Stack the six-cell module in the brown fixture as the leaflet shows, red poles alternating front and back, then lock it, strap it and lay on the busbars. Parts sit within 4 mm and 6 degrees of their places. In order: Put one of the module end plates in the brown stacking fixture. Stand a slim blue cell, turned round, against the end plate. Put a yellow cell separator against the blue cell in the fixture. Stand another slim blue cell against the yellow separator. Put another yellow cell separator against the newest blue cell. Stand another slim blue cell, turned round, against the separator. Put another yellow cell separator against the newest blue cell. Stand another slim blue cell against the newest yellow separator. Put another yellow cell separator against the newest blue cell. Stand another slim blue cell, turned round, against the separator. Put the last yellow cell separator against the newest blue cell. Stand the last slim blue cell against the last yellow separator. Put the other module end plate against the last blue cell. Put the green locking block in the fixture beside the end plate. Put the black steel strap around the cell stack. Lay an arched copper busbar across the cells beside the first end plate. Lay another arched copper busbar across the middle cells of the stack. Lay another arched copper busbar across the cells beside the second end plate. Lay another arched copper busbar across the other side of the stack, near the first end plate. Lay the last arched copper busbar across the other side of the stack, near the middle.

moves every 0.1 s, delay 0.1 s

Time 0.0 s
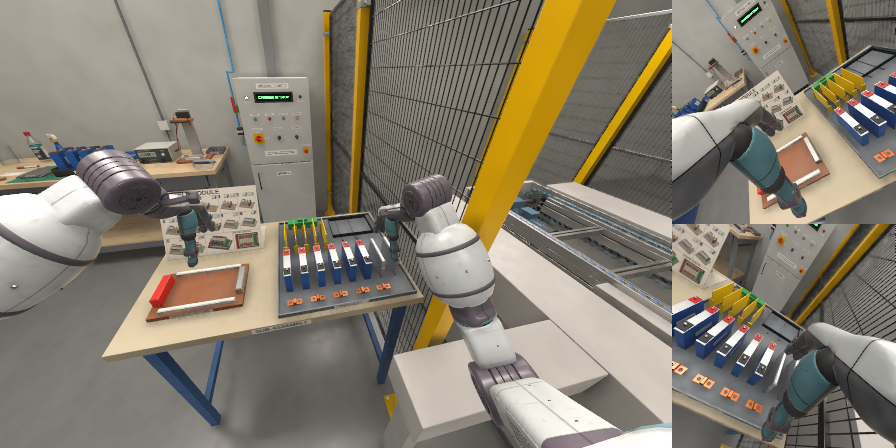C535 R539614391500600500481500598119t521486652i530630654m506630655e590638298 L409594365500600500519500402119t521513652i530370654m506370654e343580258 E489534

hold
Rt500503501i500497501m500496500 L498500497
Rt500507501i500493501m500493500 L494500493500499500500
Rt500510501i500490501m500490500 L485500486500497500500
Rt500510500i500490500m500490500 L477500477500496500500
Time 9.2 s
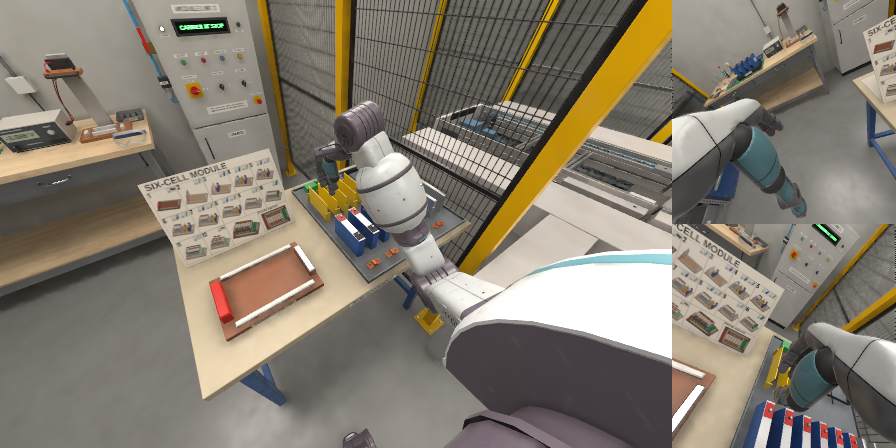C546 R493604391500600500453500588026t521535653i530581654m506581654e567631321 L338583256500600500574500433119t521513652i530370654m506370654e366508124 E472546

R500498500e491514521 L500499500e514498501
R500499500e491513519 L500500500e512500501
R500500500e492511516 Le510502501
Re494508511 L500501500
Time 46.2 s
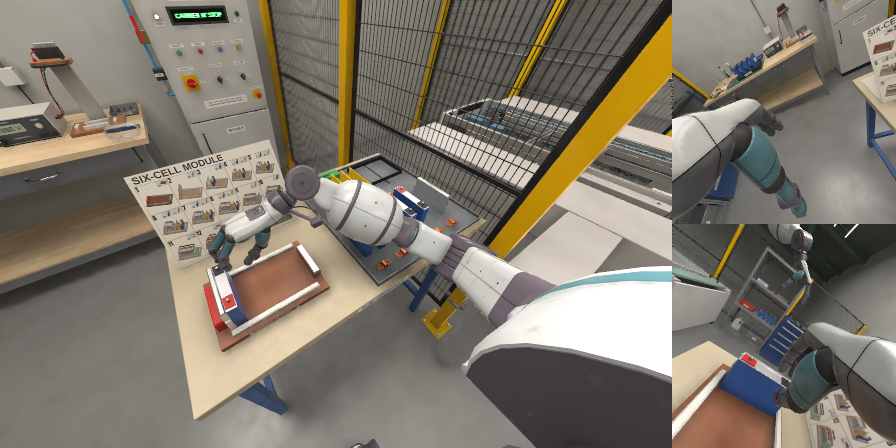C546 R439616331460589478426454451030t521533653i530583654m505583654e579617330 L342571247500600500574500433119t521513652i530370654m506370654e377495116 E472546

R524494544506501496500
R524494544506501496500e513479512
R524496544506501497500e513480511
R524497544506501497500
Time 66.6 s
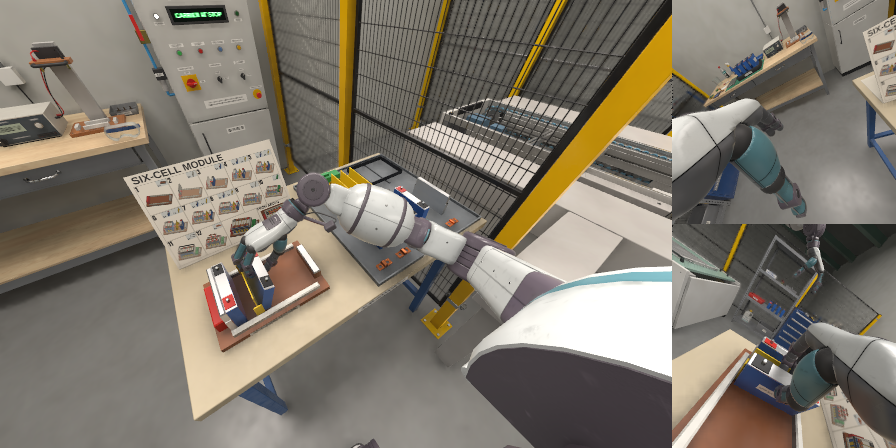C546 R448627330468593479423462449021t521538653i529579654m506580654e587614329 L342571247500600500574500433119t521513652i530370654m506370654e377495116 E472546

R489498491
R490498493
R492498494
R495499496
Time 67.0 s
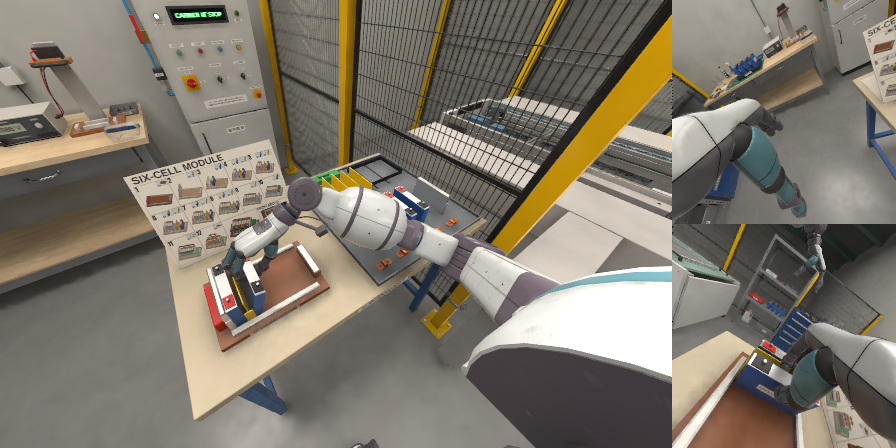C546 R443627327469593479423462449021t521538653i529579654m506580654e583616330 L342571247500600500574500433119t521513652i530370654m506370654e377495116 E472546

R497500498
R500501500
R501501500
R502500500
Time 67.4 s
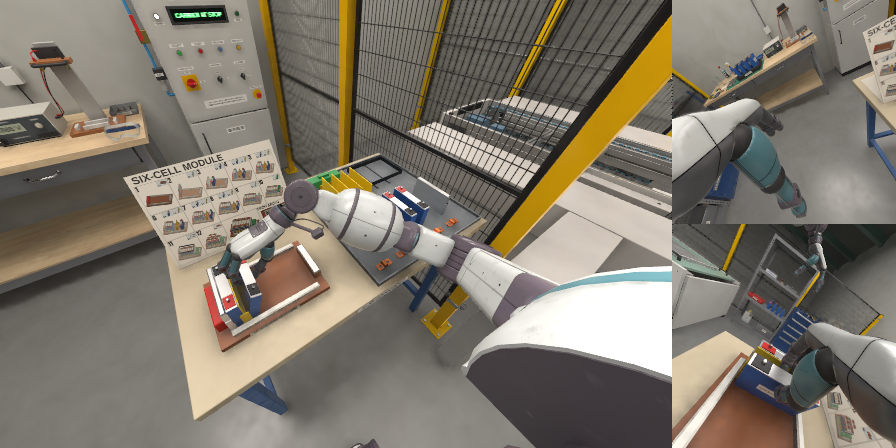C546 R441628326468593479423462449021t521538653i529579654m506580654e582617329 L342571247500600500574500433119t521513652i530370654m506370654e378495116 E472546

hold
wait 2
R500502500t501513497i500492498m500496499
Rt500499500i500499500m500499500
Ri500501500m500501500
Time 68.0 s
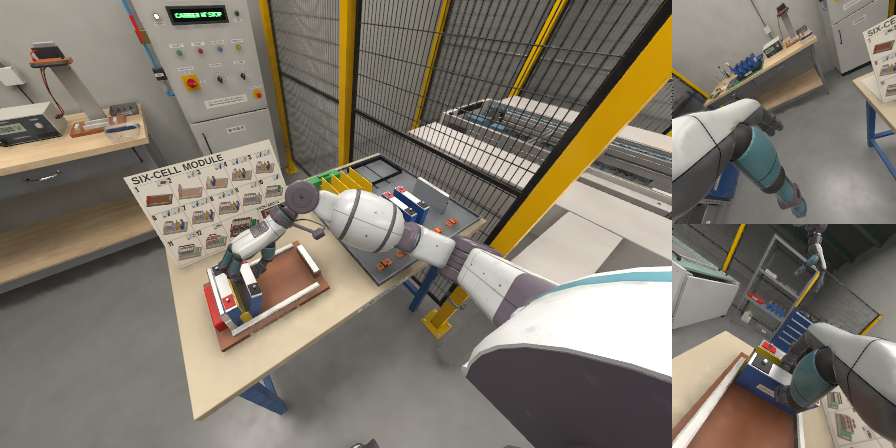C546 R441628326468592479423462449022t521538653i529579654m506580654e582617329 L342571247500600500574500433119t521513652i530370654m506370654e377495116 E472546

hold
R500501500t500501500i500501500m500502500
Rt500499500i500501500
Ri500502500m500502500
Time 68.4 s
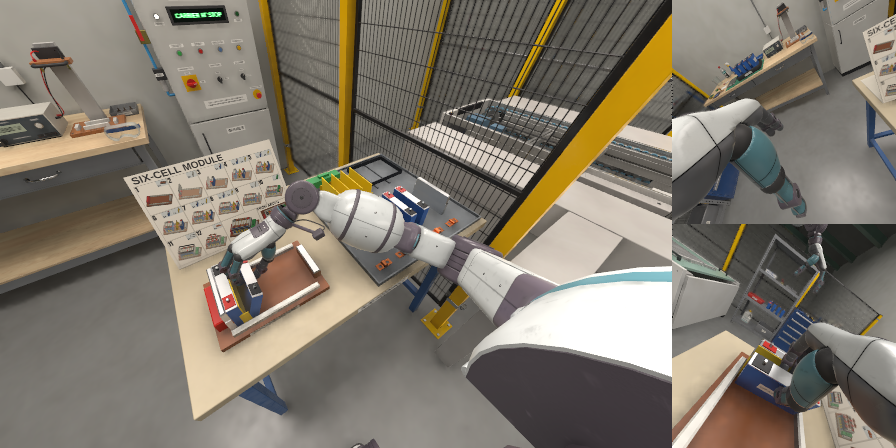C546 R441628326468592479423462449025t521535653i529581654m505581654e582617329 L342571247500600500574500433119t521513652i530370654m506370654e377495116 E472546

Rm500501500
Rt500499500i500501500
Rt501500499
Ri500499500
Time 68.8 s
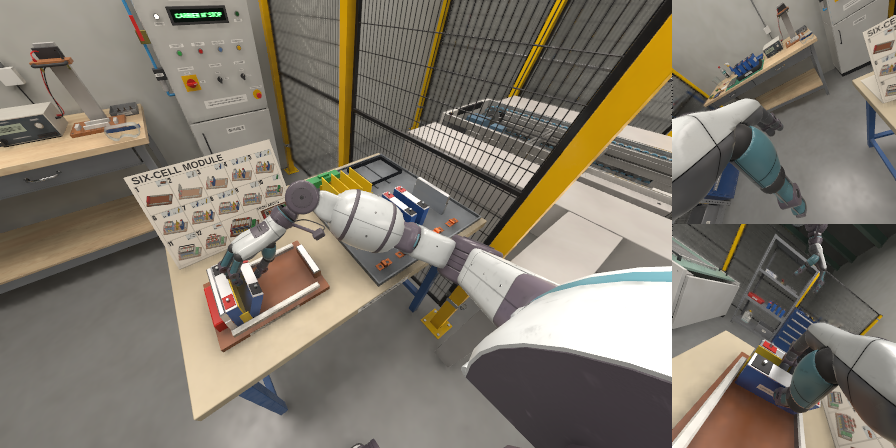C546 R442628326468592479423462449029t520534653i529583654m505583654e582617329 L342571247500600500574500433119t521513652i530370654m506370654e377495116 E472546

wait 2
Rt500501500
R501498500499500501500
R502496501498500503500
R502493501496500506500
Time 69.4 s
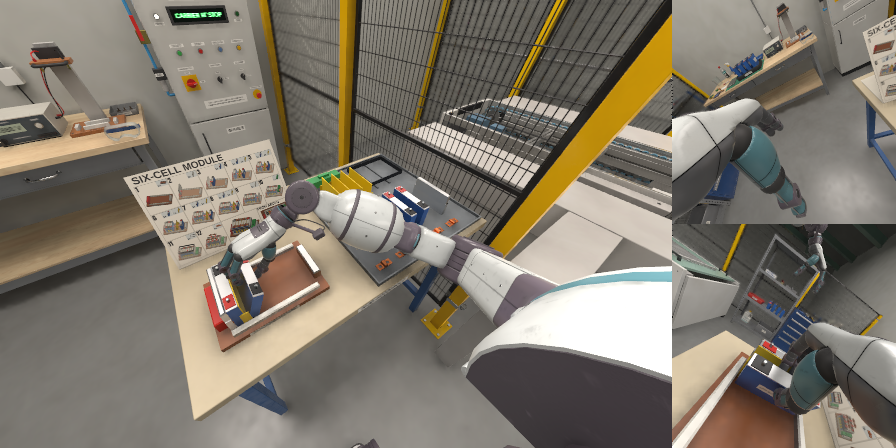C546 R442628326468592479423461449029t521533653i529582654m505583654e582617329 L342571247500600500574500433119t521513652i530370654m506370654e377495116 E472546

R502490501494500509500
R499490499494500509500t500502500
R494493496495500507500
R490494494t500501500
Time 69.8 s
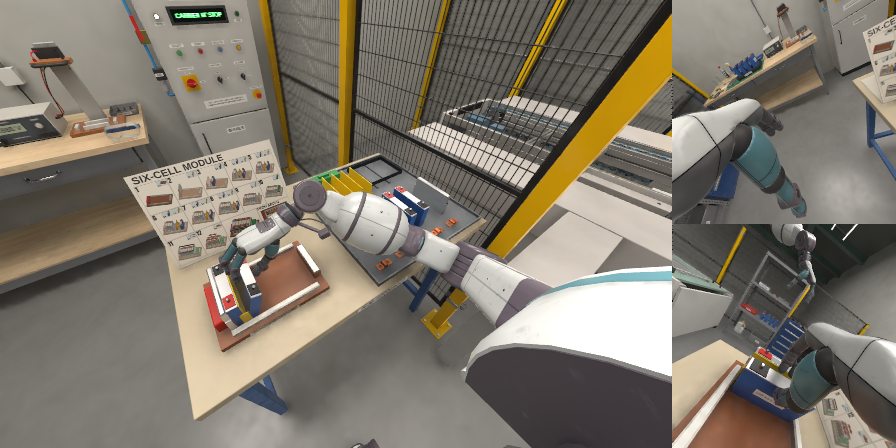C546 R442625326459587473428450452028t521534653i529582654m505583654e584620326 L342571247500600500574500433119t521513652i530370654m506370654e377495116 E472546

R491492495
R497488502502500499500t500499500i500501500e497491509
R507485513503500497500t500498500
R516484527505501496500
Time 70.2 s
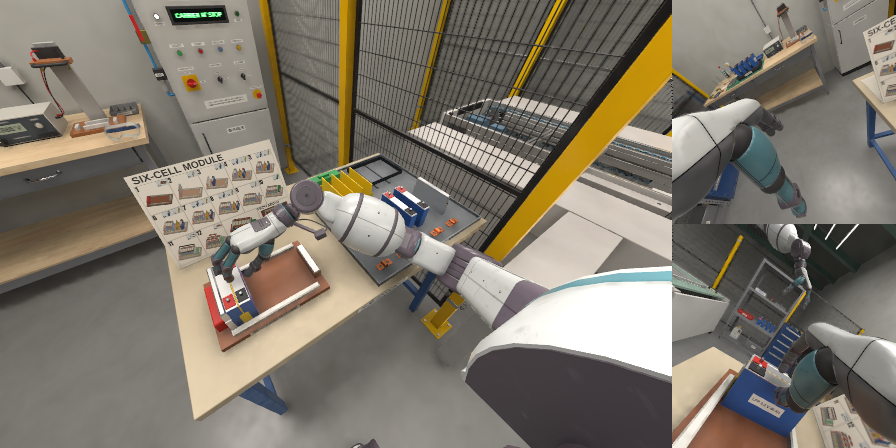C546 R439622324456585471429447453027t521535653i529582654m505583654e582620326 L342571247500600500574500433119t521513652i530370654m506370654e378495116 E472546

R522487537505501496500t500499501
R525489543506501497500
R526491545506501497500
R526493545506501497500
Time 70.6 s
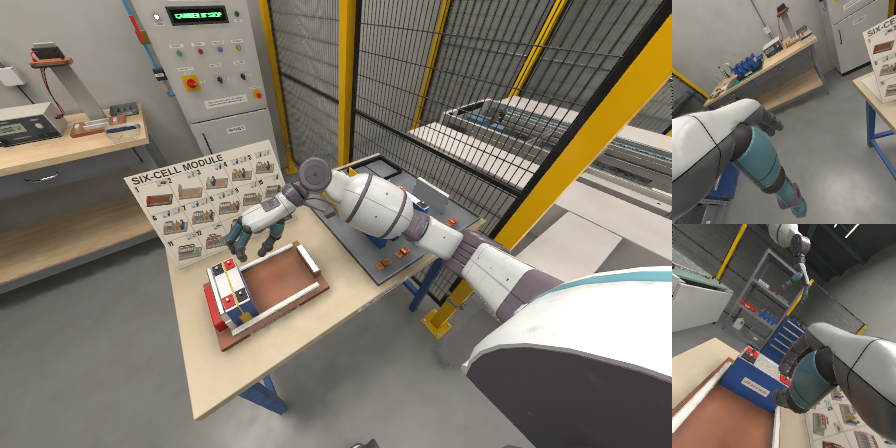C546 R447616338460589478426455450030t521533653i529583654m505583654e586613331 L342571247500600500574500433119t521513652i530370654m506370654e377495116 E472546

R526495546506501496500
R526496546507501496500e511480510
R526497546507502496500e511480510
R526499546506502496500e509482509
